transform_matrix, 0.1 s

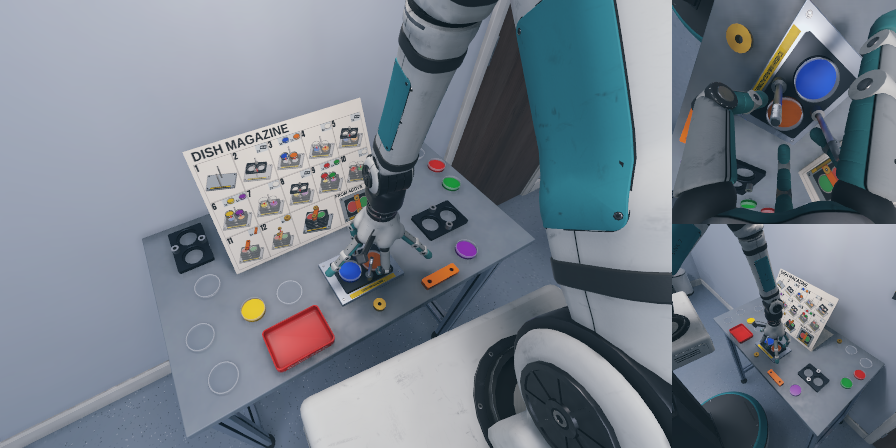R 440 -40 58, 0 0 -100, 98 -20 0, 70, tips 0 -43 145, 112 -36 130, 26 35 145, -25 35 145, -113 -37 129. Base. Camera 96 205 687, 57 -25 -78, -40 -92 0
matrix: 0.202 0.979 0.000 0.440 0.979 -0.202 0.000 -0.040 0.000 0.000 -1.000 0.058; gripper: 0.070; thumb: 0.000 -0.043 0.145; index: 0.112 -0.036 0.130; middle: 0.026 0.035 0.145; ring: -0.025 0.035 0.145; little: -0.113 -0.037 0.129
base: 0.000 0.000 0.000

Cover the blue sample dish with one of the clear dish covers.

matrix: 0.202 0.979 -0.001 0.441 0.979 -0.202 0.000 -0.038 0.000 -0.001 -1.000 0.104; index: 0.114 -0.037 0.128; little: -0.113 -0.036 0.129
